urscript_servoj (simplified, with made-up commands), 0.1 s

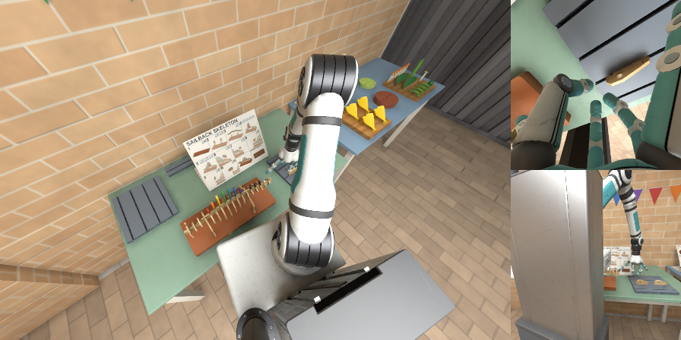R joints 31 38 115 1 27 129, 461 -235 102, 0 1 -100, -95 -33 0, 23, tips 0 -19 147, 113 -37 129, 11 16 146, -11 16 147, -111 -36 131. Torso joints 759. Base. Camera 8 155 913, 51 -23 -83, -41 -91 0
servoj([0.5356, 0.6682, 2.0104, 0.0201, 0.4690, 2.2550])
rq_move(218)
set_thumb([0.000, -0.019, 0.147])
set_index([0.113, -0.037, 0.129])
set_middle([0.011, 0.016, 0.146])
set_ring([-0.011, 0.016, 0.147])
set_little([-0.111, -0.036, 0.131])
set_torso([0.759])
set_base([0.000, 0.000, 0.0000])

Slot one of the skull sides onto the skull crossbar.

servoj([0.6040, 0.7350, 1.9712, 0.0032, 0.4325, 2.2802])
rq_move(217)
set_thumb([0.000, -0.020, 0.146])
set_index([0.112, -0.036, 0.129])
set_middle([0.011, 0.015, 0.147])
set_ring([-0.011, 0.015, 0.147])
set_little([-0.114, -0.037, 0.128])
set_base([0.000, 0.000, -0.0001])
